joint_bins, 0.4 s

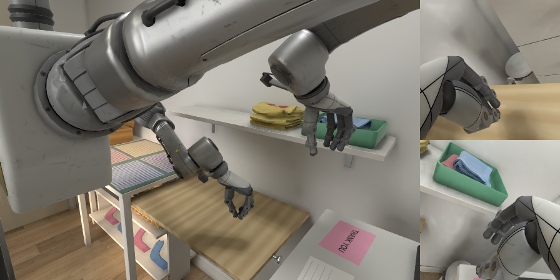R joints 114 105 -109 132 -120 62 -100, 500 -385 1131, 18 0 -98, 92 -34 16, 39, tips 14 23 134, 25 78 135, 7 78 136, -11 79 132. L joints 68 19 -97 107 23 -58 73, 489 -169 851, 4 0 -100, -63 78 -2, 0, tips 18 -44 133, 24 -59 135, 7 -60 135, -11 -61 131. Torso joints 767. Base. Camera -69 -563 1299, 70 66 -29, 69 -72 2

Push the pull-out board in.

128 128 128 128 128 128 129 96 128 128 128 128 128 128 128 128 128 128 128 128 128 90 127 82 141 140 123 0 128 127 129 128 131 128 128 132 129 128 131 128 128 128 128 128
